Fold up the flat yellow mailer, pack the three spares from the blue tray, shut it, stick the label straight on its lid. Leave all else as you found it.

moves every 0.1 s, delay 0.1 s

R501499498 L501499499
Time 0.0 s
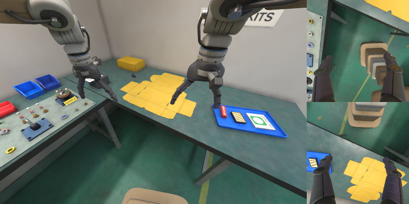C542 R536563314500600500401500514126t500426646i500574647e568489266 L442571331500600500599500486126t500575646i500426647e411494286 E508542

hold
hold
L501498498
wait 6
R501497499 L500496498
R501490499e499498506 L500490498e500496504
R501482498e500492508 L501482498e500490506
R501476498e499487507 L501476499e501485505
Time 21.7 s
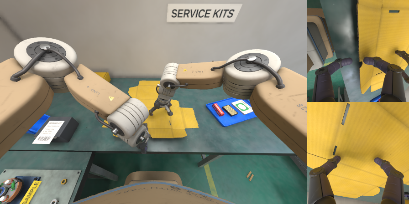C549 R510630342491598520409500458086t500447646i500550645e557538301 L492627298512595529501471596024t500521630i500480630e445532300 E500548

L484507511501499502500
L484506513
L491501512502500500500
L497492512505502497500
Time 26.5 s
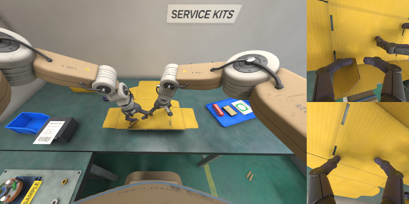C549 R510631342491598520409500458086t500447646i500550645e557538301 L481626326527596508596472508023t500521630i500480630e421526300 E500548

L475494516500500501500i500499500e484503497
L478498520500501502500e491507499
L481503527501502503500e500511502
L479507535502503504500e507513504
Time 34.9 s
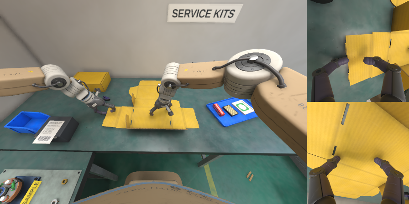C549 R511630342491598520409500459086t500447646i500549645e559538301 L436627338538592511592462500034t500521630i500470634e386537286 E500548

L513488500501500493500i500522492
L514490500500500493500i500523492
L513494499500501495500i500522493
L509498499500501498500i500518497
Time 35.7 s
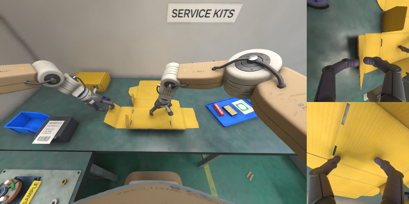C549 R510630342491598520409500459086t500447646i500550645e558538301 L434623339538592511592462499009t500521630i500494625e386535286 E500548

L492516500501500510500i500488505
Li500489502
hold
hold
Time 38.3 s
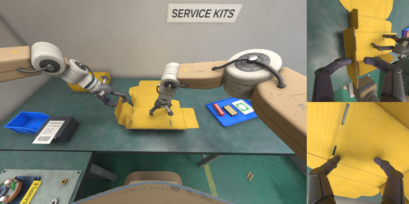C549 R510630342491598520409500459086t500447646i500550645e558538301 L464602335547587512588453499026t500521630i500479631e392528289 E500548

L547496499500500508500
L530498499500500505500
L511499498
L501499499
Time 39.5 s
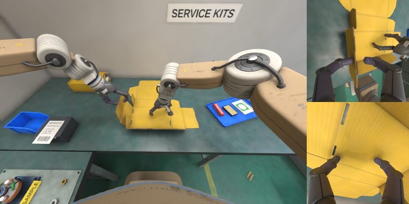C549 R510630342490598520409500458086t500446646i500549645e558538301 L457602335543590510590457499024t500521630i500480631e393527289 E500548

R504504496t500495500i500510501 L459511500500500501500e481501486
R507491497i500512501 L463500500500500503500e489493489
R509476496500497499500t500498500i500512501 L479489499498496504500e496492495
R512464496502492498500t500501500i500503500 L504483497494486504500e508492505
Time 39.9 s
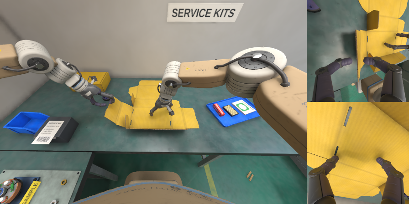C549 R512625341491598519410500457102t500442646i500560647e561534300 L440604334541591510591459502024t500521630i500480631e383527281 E500548

R515465492503485498500i500497500 L526481497489476503500e520490514
R518471490505478498500i500495500 L538478498486469503500
R518478489505473497500 L541478498484466502500
R518480488505471497500 L541480498484464502500
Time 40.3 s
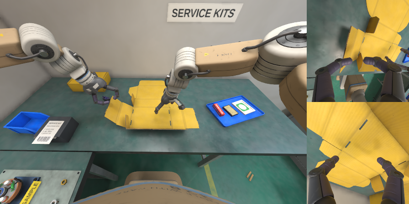C549 R518614338488597522423505437098t500443646i500557647e569525300 L450597334535593508585465539024t500521630i500480631e390523286 E500548

R518480487506470497500i500499500 L538486497484463501500
R519481487506470497500 L534494495485463501500
R518481487506470497500 L531500494485463500500
R518481487506469497500e527483488 L529505494485463499500e526502510
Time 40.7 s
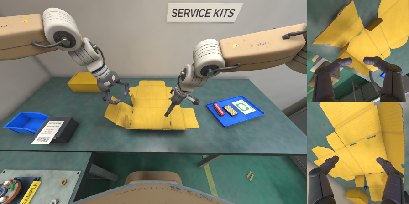C549 R525606333482595524457515411097t500443646i500556647e581518297 L465593333530595504552480583024t500521630i500480631e403521293 E500548

R517482488505471497500 L525507495486465499500e522503508
R516484489505475497500 L521506495488468499500e519506507
R511488492503482498500 L516504496491477499500
R505494495501491499500 L508502497495488499500
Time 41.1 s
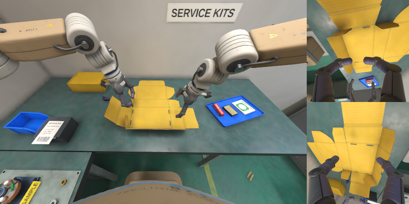C549 R531599328476594524497524403097t500443646i500556647e594510291 L476596331530595500504499600024t500521630i500480631e413523297 E500548

hold
R499499499500500500500
hold
hold
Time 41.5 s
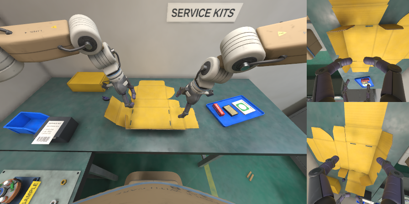C549 R532598328476594523500524403097t500443646i500556647e594510290 L476596331531595499501501600024t500521630i500480631e414523297 E500548

hold
L499499498
L498499498
hold
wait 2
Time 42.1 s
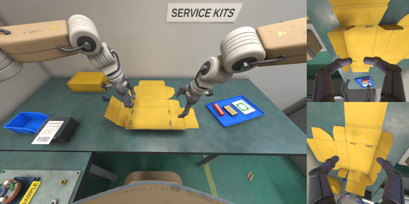C549 R532598328476594523499524403097t500443646i500556647e594510290 L476596331531595499501500600024t500521630i500480631e413523297 E500548

hold
Rt500495501i500504501
Rt500489502i500511501
Rt500488501i500515500
Rt500490500i500513499
Rt500492499
Rt500495499
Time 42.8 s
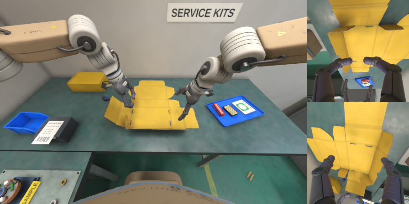C549 R532598328476594523499524403124t500430647i500571647e594510290 L476596331531595499501500600024t500521630i500480631e413523297 E500548

hold
hold
Lt500502502i500498502
Lt500512510i500488510
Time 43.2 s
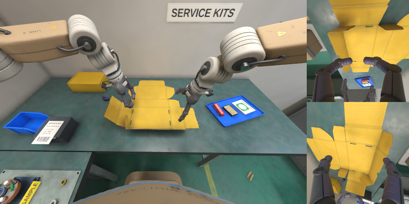C549 R532598328476594523499524403126t500425646i500574646e594510290 L476596331531595499501500600024t500521630i500480631e413523297 E500548

Lt500528516i500469517
Lt500545514i500455514
Lt500538507i500459506
Lt500525500i500474499
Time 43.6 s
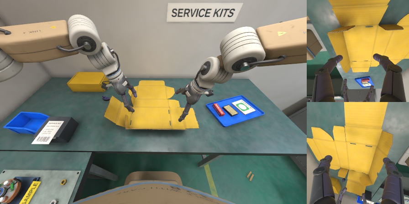C549 R532598328476594523499524403126t500425646i500574646e594510290 L476596331531595499501500600095t500556648i500444648e413523297 E500548

Lt500512498
Li500496499
hold
R500499498t500504500i500495500 L501500499t500496500i500505500
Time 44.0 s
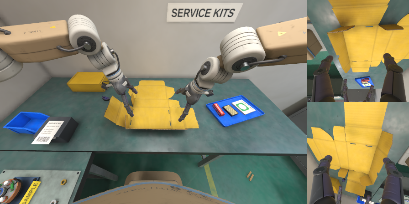C549 R532598328476594523499524403126t500425646i500574646e594510290 L476596331531595499501500600126t500575646i500427646e413523297 E500548

R501501495t500512500i500487500 L507506499t500487500i500512500
R503503492t500512500 L515513499i500512500
R504504489t500510500i500488500 L522518500t500490500i500511500
R504505486t500507500i500488500 L527522500t500493500i500511500
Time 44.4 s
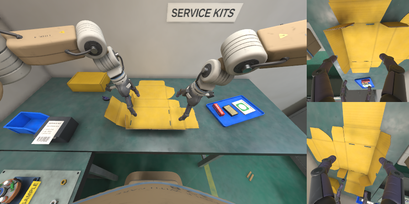C549 R532600326476594523499524403108t500437646i500562647e595510290 L480600331531595499501501600108t500563646i500438647e416525298 E500548

R504506485t500506500i500488500e503499501 L525523500t500495500i500510500
R504506485t500505500i500488500e503501502 L521523499501500500500t500495500i500504500
R503506486t500506499i500488496 L513522499t500494500i500504500
R503507485t500507500i500488492 L506522499t500501500i500506500
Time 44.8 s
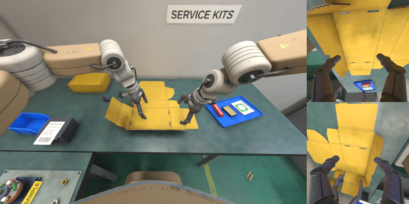C549 R534605321476594523499524403087t500444646i500548647e597512290 L490612332530595499501501600092t500556647i500447647e425532301 E500548

R504506486t500508500i500487486 L502521499t500489501i500524499
R504505486t500509499i500488487 L500520499t500498500i500501500
R503505485t500509495i500489491 L500520499t500497499i500495500
R503506485t500509492i500490496 L499520499
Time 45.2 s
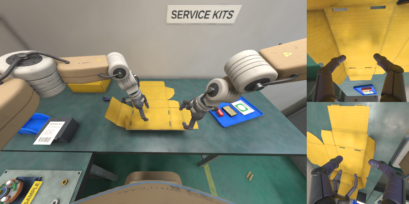C549 R536607315476594523499524403060t500455646i500531632e599514290 L491621332531595499501500600074t500549647i500459647e428538301 E500548

R504507485t500509489i500494499 L499518498
R504506486t500511488i500495500 L499515498
R504506486t500510491i500495500 L499512498
R504506486t500508495 L499510499
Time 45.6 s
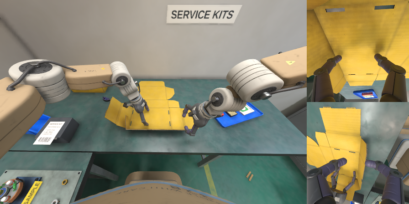C549 R538611310476594523499524403039t500468633i500524630e601516290 L491629332531595499501500600084t500551646i500450647e428543301 E500548

R503506486t500506499 L499508499
R503505486t500505500i500499500 L499506499
R503505487t500504500 L499508498
R503504489t500506499i500495498 L499510498
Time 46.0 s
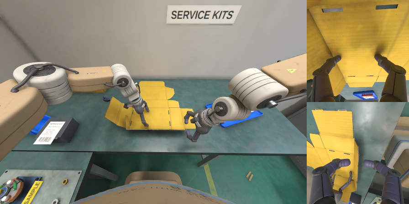C549 R539614304476594523499524403028t500475630i500520630e602518291 L491631333531595499501500600085t500551646i500449646e429545302 E500548

R501502494t500502500i500500501e499500500
Rt500503499i500494498 Lt500501501
Rt500500501i500502501
R500499500 Li500502502
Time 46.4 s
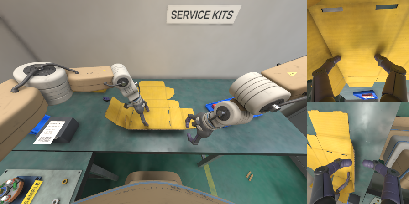C549 R540615303476594523499524403021t500479629i500517630e602518291 L491631333531595499501500600085t500550646i500448645e429545302 E500548

hold
R500500500
R499506503 Lt500502501
R499515508i500501500
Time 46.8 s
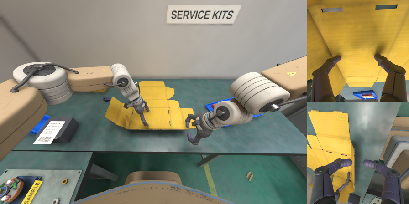C549 R540615303476594523499524403024t500479630i500520630e602518291 L491631333531595500501500600085t500550646i500448646e429545302 E500548

R500524513 Li500503503
R500528516
R500528515
R500523514 Li500503502
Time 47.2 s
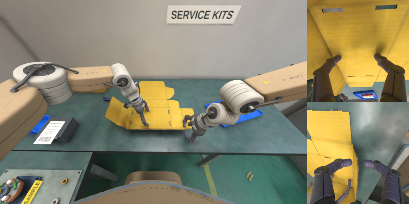C549 R540626309476594523500523403025t500479630i500520631e602527294 L491631333531595499501500600085t500550647i500449647e429545302 E500548

R501514521501501500500e497510503 Lt500503500
R501505530 Lt500498500i500506501
R496496533501494499500 Lt500492500i500513500
R490490530501483498500 Lt500487499i500520499
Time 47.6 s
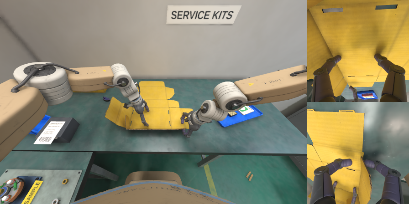C549 R540631321476594523502524403026t500479630i500521631e600532296 L491631333531595499501501600085t500550646i500449646e429545302 E500548

R482487526503474498500 Lt500489500i500517500
R475487522505469498500 Lt500492500i500514500
R469488516506467498500i500498500 Lt500496501i500510501
R466490509506466499500e472492507 Lt500497500i500508501
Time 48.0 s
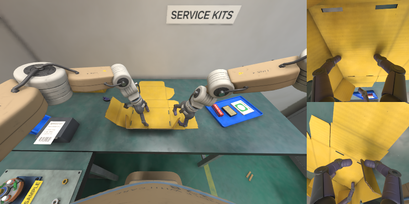C549 R532627329471594517537528411026t500479630i500522631e594530297 L491631333531595500501500600083t500549646i500449646e429545302 E500548

R463493501506465498500 Lt500499500i500506501
R464497493505465497500i500498499 Li500505501
R467500487504466496500i500498499 Lt500500501
R470503482504468496500 Li500504502
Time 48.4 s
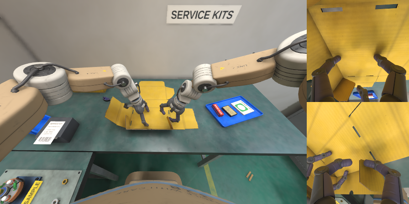C549 R517625329468594508576531443025t500479630i500521631e581527300 L491631333531595500501500600083t500549645i500448645e429545302 E500548

R475506479503471496500e473504502 Lt500501501
R480508478503475496500e476505501 Li500503502
R489505484502485497500e487505501
Re494501500
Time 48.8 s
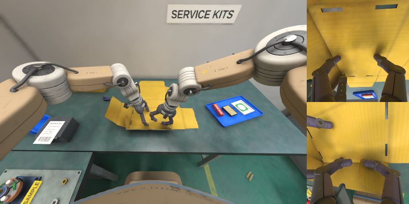C549 R507628320472596500594527479024t500479630i500520630e569527301 L492630333531595500501500600083t500549646i500448645e429545302 E500548

hold
hold
hold
R502498502499503500500
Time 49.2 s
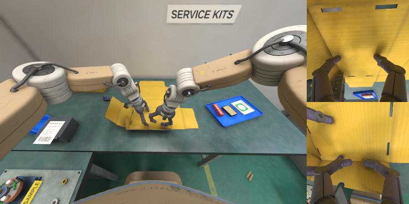C549 R507628320473596500594527481024t500479630i500519630e568527301 L492630333531595500501500600083t500549646i500448646e429545302 E500548

R510494513499519501500i500501501
R521490524499536502500 Li500502501
R531491524494546503500
R539494519488550504500i500501500
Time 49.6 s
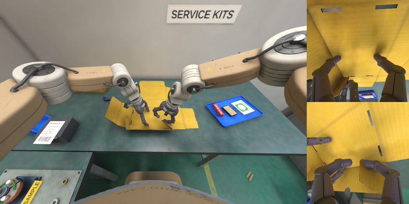C549 R513625327472596508581528449024t500479630i500520631e573527301 L492630333531595500501500600083t500549646i500448645e429545302 E500548

R542499510486550504500
R541502502486549504500
R532503498489543503500
R523503498491537502500e520506496
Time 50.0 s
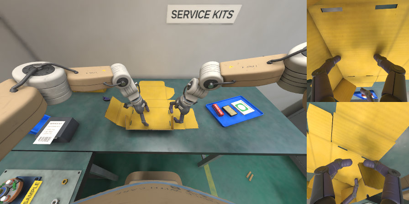C549 R531626330472596509518515403025t500479630i500520631e592532298 L491630333531595500501500600083t500549646i500448645e429545302 E500548

R520503499492538502500e515506495
R523503500491542502500e517507495
R525504500491544503500e517509494 Le503506500
R526504501491546503500
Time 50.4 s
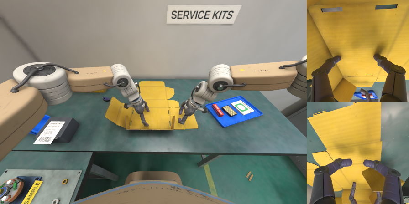C549 R541628331476596513459502409025t500479630i500520631e599536296 L491631333531595500501500600083t500549646i500448645e429545302 E500548

R525503503491545503500
R526504504490545502500
R527504505490545502500
R528504504490545503500
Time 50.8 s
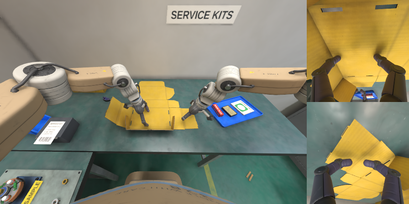C549 R552630332481597513412489454025t500479630i500520631e605540294 L491631333531595500501500600083t500549646i500448645e429545302 E500548

R526503504492540502500e508505496
R521504504494532501500e504504498
R512507502496519501500e501505500
R503509500
